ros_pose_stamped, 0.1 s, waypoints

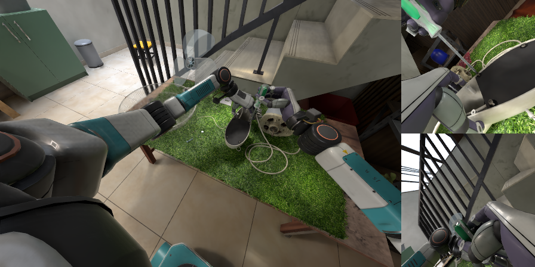R 632 90 271, -1 99 -12, 96 4 29, 10, tips 17 32 121, 22 59 122, 5 55 120, -13 55 118, -27 56 107. L 697 130 94, 20 -15 -97, -13 97 -18, 71, tips 15 -7 122, 20 -96 121, 3 -89 123, -12 -87 119, -28 -88 105. Camera 174 42 544, 53 35 -77, 55 -84 0
right_pose: {position: {x: 0.6316, y: 0.0897, z: 0.2707}, orientation: {x: -0.442, y: -0.602, z: -0.532, w: 0.398}}
right_gripper: {position: 0.0097}
right_thumb: {thumb_x: 0.0166, thumb_y: 0.0324, thumb_z: 0.1212}
right_index: {index_x: 0.0218, index_y: 0.0595, index_z: 0.1222}
right_middle: {middle_x: 0.0052, middle_y: 0.0548, middle_z: 0.1204}
right_ring: {ring_x: -0.0131, ring_y: 0.0548, ring_z: 0.1181}
right_little: {little_x: -0.0275, little_y: 0.0557, little_z: 0.1073}
left_pose: {position: {x: 0.6970, y: 0.1302, z: 0.0939}, orientation: {x: -0.076, y: 0.989, z: -0.083, w: 0.094}}
left_gripper: {position: 0.0706}
left_thumb: {thumb_x: 0.0150, thumb_y: -0.0069, thumb_z: 0.1225}
left_index: {index_x: 0.0204, index_y: -0.0960, index_z: 0.1211}
left_middle: {middle_x: 0.0035, middle_y: -0.0890, middle_z: 0.1228}
left_ring: {ring_x: -0.0124, ring_y: -0.0866, ring_z: 0.1194}
left_little: {little_x: -0.0276, little_y: -0.0880, little_z: 0.1046}

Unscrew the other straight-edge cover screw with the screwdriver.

right_pose: {position: {x: 0.6302, y: 0.0888, z: 0.2655}, orientation: {x: -0.410, y: -0.634, z: -0.498, w: 0.427}}
right_gripper: {position: 0.0008}
right_thumb: {thumb_x: 0.0160, thumb_y: 0.0606, thumb_z: 0.1073}
right_index: {index_x: 0.0208, index_y: 0.0479, index_z: 0.1187}
right_middle: {middle_x: 0.0051, middle_y: 0.0474, middle_z: 0.1167}
right_ring: {ring_x: -0.0117, ring_y: 0.0505, ring_z: 0.1168}
right_little: {little_x: -0.0274, little_y: 0.0556, little_z: 0.1076}
left_pose: {position: {x: 0.6963, y: 0.1302, z: 0.0929}, orientation: {x: -0.077, y: 0.988, z: -0.089, w: 0.097}}
left_gripper: {position: 0.0563}
left_thumb: {thumb_x: 0.0168, thumb_y: -0.0208, thumb_z: 0.1220}
left_index: {index_x: 0.0203, index_y: -0.0908, index_z: 0.1222}
left_middle: {middle_x: 0.0038, middle_y: -0.0813, middle_z: 0.1229}
left_ring: {ring_x: -0.0126, ring_y: -0.0853, ring_z: 0.1196}
left_little: {little_x: -0.0276, little_y: -0.0881, little_z: 0.1049}
